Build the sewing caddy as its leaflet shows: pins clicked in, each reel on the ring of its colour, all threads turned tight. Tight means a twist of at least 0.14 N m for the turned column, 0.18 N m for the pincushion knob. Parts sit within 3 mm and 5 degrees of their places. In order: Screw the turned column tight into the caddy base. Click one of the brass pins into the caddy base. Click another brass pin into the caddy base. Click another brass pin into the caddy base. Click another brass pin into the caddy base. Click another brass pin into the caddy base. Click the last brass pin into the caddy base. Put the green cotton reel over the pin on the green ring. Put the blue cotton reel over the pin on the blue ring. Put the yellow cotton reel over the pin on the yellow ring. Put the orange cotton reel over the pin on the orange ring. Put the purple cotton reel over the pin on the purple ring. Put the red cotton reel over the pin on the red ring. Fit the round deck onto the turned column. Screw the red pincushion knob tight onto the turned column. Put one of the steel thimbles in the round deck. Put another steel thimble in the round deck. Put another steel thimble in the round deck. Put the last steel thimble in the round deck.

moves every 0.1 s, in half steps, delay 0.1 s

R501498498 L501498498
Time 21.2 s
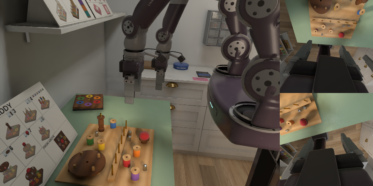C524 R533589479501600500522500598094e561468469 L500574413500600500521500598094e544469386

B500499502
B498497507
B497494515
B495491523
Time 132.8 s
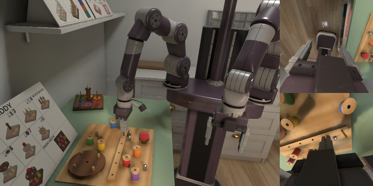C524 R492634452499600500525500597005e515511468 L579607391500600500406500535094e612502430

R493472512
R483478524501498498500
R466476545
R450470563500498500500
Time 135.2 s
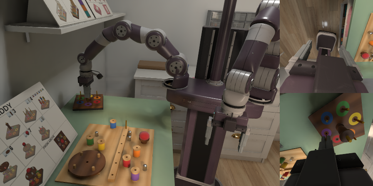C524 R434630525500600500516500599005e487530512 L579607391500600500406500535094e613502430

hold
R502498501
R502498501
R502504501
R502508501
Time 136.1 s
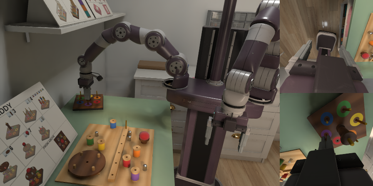C524 R434633526500600500516500599005e486532512 L579607391500600500406500535094e613502430

R502506501
hold
hold
R502498501
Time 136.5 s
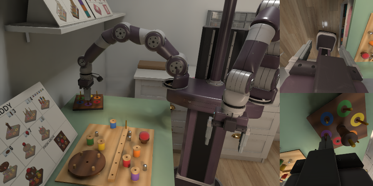C524 R434634526501600500516500599005e486532512 L579607391500600500406500535094e612502430

R502500501
R502504501
R502512501
R502516501
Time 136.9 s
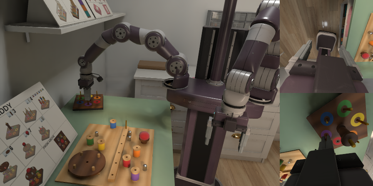C524 R434635526500600500516500599005e486533512 L579607391500600500406500535094e613502430

R502518501
hold
hold
hold
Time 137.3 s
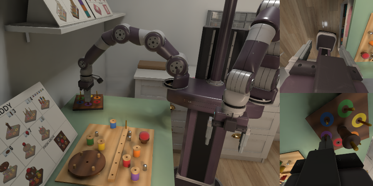C524 R434636526500600500516500599005e485534512 L579607391500600500406500535094e612502430

hold
R502500501
R502496501
hold
hold
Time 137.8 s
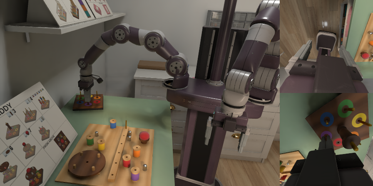C524 R434636526501600500516500599005e485534512 L579607391500600500406500535094e612502430

hold
R502494501499500502511
hold
hold
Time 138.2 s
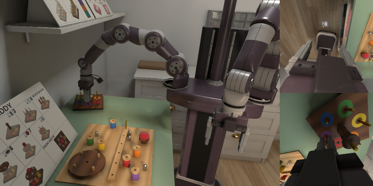C524 R434636526500600499516501599016e485533512 L579607391500600500406500535094e613502430

hold
R503492499
R503480499
R502468501
R502462501
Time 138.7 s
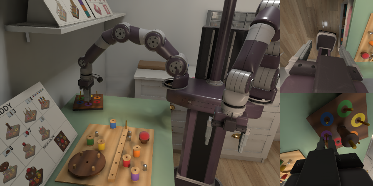C524 R434634526500600500516500599016e486532512 L579607391500600500406500535094e613502430

R510466495
R519476484
R535484465
R554484446
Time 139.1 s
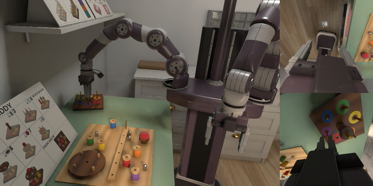C524 R436627523500600500516500599016e490525510 L579607391500600500406500535094e613502430

R571482431501500498500
R581484423
R583488419500500500504
R584492418498500499500
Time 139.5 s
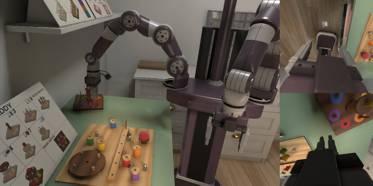C524 R449625511500600501516499599016e497517503 L579607391500600500406500535094e613502430

R584494418
R583496419
R583498419
R584500418
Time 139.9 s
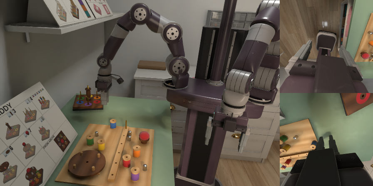C524 R468624492499600501516499599020e509507492 L579607391500600500406500535094e612502430

R584502418
R584504418
R575506424
R565508437
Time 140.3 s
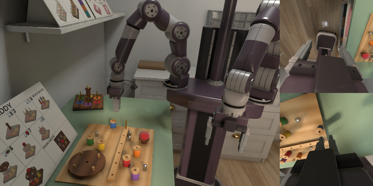C524 R485624475499600501516499599020e517505483 L579607391500600500406500535094e612502430

R546510456
R527510475
R512508488
R505506496
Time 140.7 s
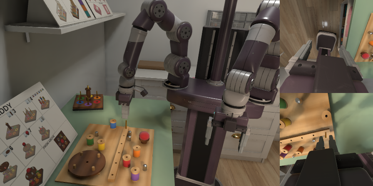C524 R493626467500600501516499599020e519505479 L579607391500600500406500535094e612502430

R502504501
hold
hold
hold
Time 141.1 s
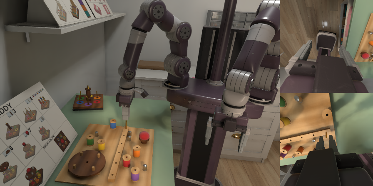C524 R493627467500600500516500599020e518506479 L579607391500600500406500535094e612502430

R502508501
R503520502
R503532502
R502538501
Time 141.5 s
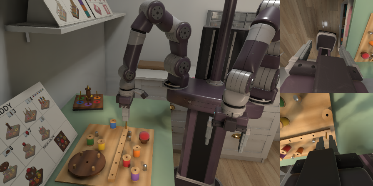C524 R494630467500600500516500599020e517507478 L579607391500600500406500535094e612502430

R502534501
R502524501
R503512502
hold
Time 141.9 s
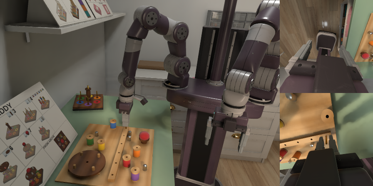C524 R494637467500600500516500599020e512513475 L579607391500600500406500535094e612502430

hold
R503498499499500502480
hold
R502498501500500500500
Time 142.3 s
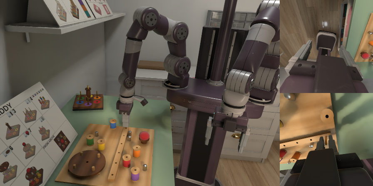C524 R494638467500600500516500599005e512513475 L579607391500600500406500535094e612502430

hold
hold
hold
R502486501
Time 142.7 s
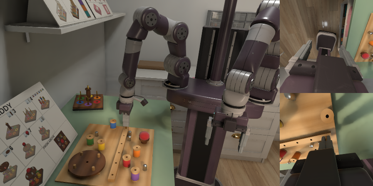C524 R494638467500600500516500599005e512513475 L579607391500600500406500535094e612502430

R502474501
R502466501
R502468504
R494476513
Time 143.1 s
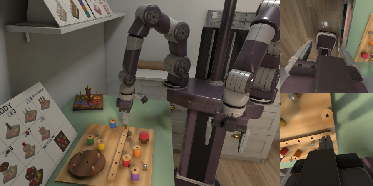C524 R494632467500600500516500599005e515509477 L579607391500600500406500535094e612502430

R483488527
R467494550
R453496569
R443494585502502501500
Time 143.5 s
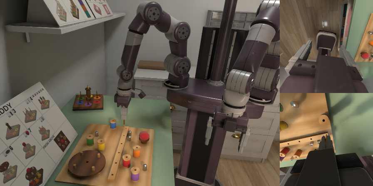C524 R488630474500600499515501599005e512508484 L579607391500600500406500535094e612502430

R441494593
R440494594
R438496593
R440498594
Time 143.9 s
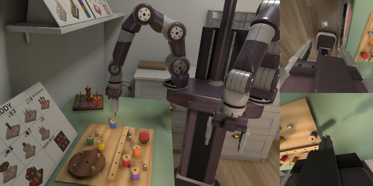C524 R475630492501600499516501599005e506510495 L579607391500600500406500535094e612502430

R440498594
R440496594
R440496594502502501500
R438498593
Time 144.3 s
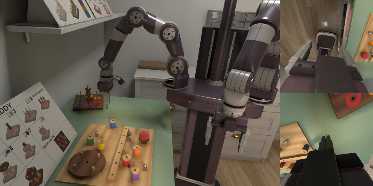C524 R462629512501600499516501599005e500515506 L579607391500600500406500535094e613502430

R440498590
R447498582
R455500569
R471502548
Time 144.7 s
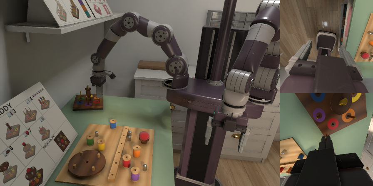C524 R450629527501600499517501599005e495521513 L579607391500600500406500535094e613502430

R481502531
R491502515
hold
R502500501
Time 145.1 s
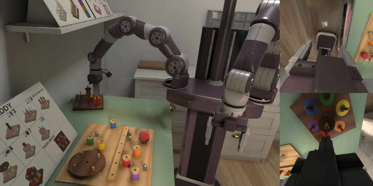C524 R445630535500600499517500599005e493525517 L579607391500600500406500535094e613502430

hold
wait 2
R503504499
R501510498502500501500
R501512498
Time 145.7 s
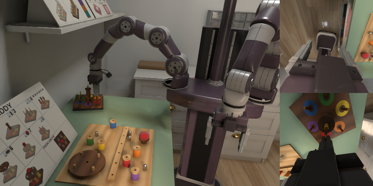C524 R445631535500600500517500599005e492526517 L579607391500600500406500535094e613502430

R503510499
R503508499
R502506501
hold
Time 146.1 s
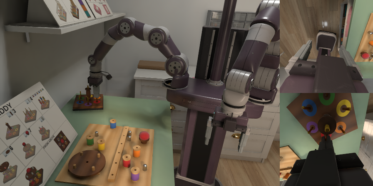C524 R445634534500600500517500599005e492527517 L579607391500600500406500535094e613502430

hold
hold
R502506501
R502512501
R502518501
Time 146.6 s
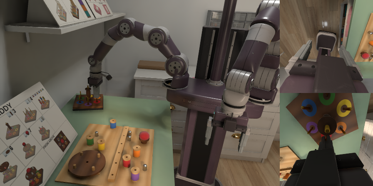C524 R445635534500600500517500599005e491528518 L579607391500600500406500535094e613502430

R502518501
R502516501
hold
hold
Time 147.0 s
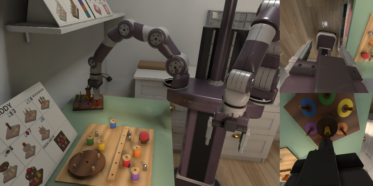C524 R445637534500600500517500599005e491529518 L579607391500600500406500535094e612502430

hold
R503502499
R503496499
hold
hold
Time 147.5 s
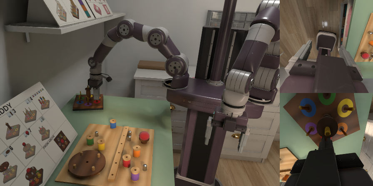C524 R445636534500600500517500599005e491529518 L579607391500600500406500535094e612502430

hold
R502496501500500500511
hold
hold
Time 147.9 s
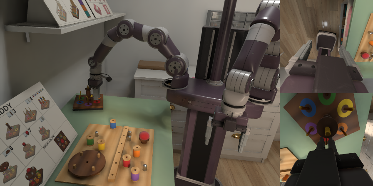C524 R445636535500600500517500599016e491529518 L579607391500600500406500535094e613502430

R503498499
R503490499
R503478499
R502466501
R502460501
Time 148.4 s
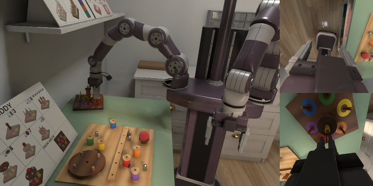C524 R445632535500600500517500599016e492526517 L579607391500600500406500535094e613502430

R502464492
R505476477
R506484452500502500500
R508486425501502503500
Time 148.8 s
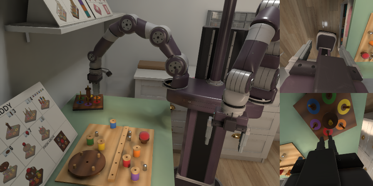C524 R446627531500600501517500598016e494523515 L579607391500600500406500535094e613502430

R510488403500502504500
R513492391500502504500
R512496385500502504530
R512502385500504504500
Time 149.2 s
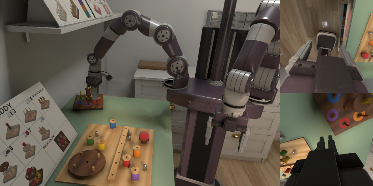C524 R448626508496600502519499598017e497516501 L579607391500600500406500535094e613502430

R512504385500504507500
R512506385
R512506385499502506500
R513506384499504506500
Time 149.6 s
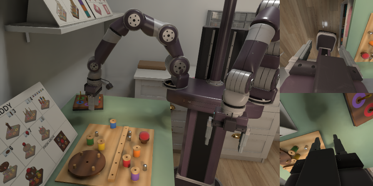C524 R450627484492600503522499598046e499516488 L579607391500600500406500535094e612502430

R513506384499502506500
R513508384499502506500
R512508385499502506500
R512508385500502504500
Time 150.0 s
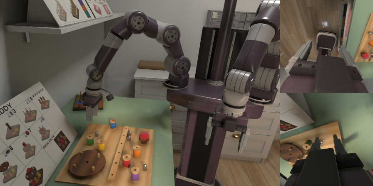C524 R453629462488599504524499597046e501517477 L579607391500600500406500535094e612502430

R510508396500502504500
R509508414500502504500
R507508439
R505510465
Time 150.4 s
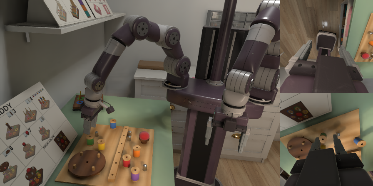C524 R455631441485599505525499597046e503522463 L579607391500600500406500535094e613502430

R504508486497500501500
R502506497
R502502501
R502500501
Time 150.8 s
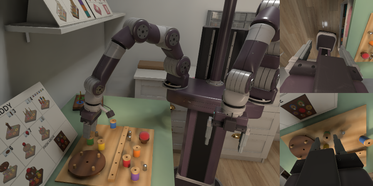C524 R455633439485599504525500597046e502523462 L579607391500600500406500535094e613502430

hold
hold
R502506501
R502516501
R502528501
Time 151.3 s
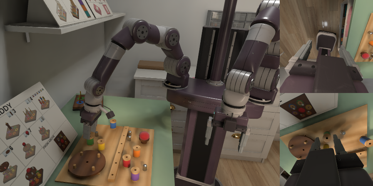C524 R455634439485599504525500597046e502524462 L579607391500600500406500535094e613502430

R503534502
R503530502
R502520501
R502510501
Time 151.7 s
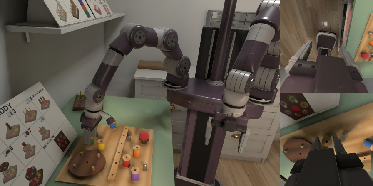C524 R455641439485599504525500597046e500528460 L579607391500600500406500535094e613502430

hold
hold
R502496501500500500460
R502496501500500500460
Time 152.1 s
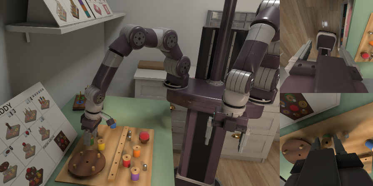C524 R455642439485599504525500597046e499529460 L579607391500600500406500535094e613502430

R502498501500500500460
R502498501499500502490
R502498501499500502490
R502498501500500500490
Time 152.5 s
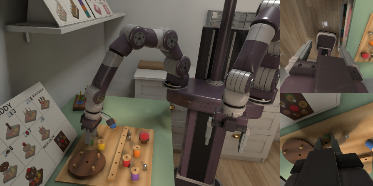C524 R455642439485599504525500597030e499529460 L579607391500600500406500535094e613502430

hold
hold
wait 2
R503492502
R500488507
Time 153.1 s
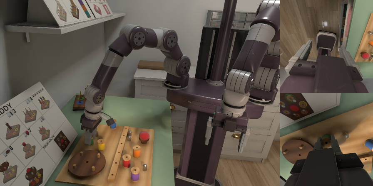C524 R455642439485599504525500597030e499529460 L579607391500600500406500535094e613502430

R493484524
R483480543
R472474568
R467472588502502501500
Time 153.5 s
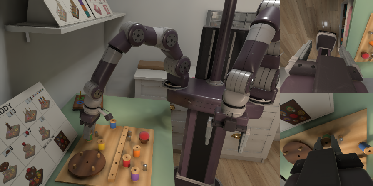C524 R451638448485599503525500597030e498526466 L579607391500600500406500535094e613502430

R461468601
R459468604
R459468604
R459470604
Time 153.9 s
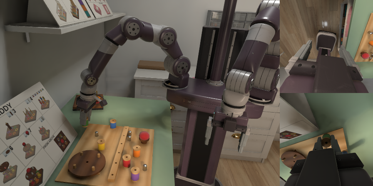C524 R443633466485599504526500597030e496523476 L579607391500600500406500535094e613502430

R459470604
R461472605
R463472606
R462474608
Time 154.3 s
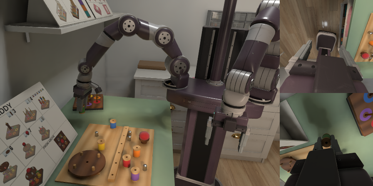C524 R433626490485599504526500597030e492521491 L579607391500600500406500535094e613502430

R463476606
R464476607
R466478608
R468482609
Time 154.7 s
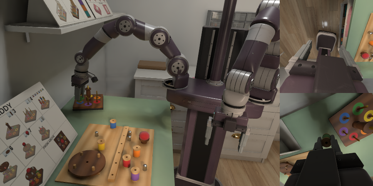C524 R425622513485599504526500597030e489524503 L579607391500600500406500535094e613502430

R471486611
R477492610
R484498603
R490502588
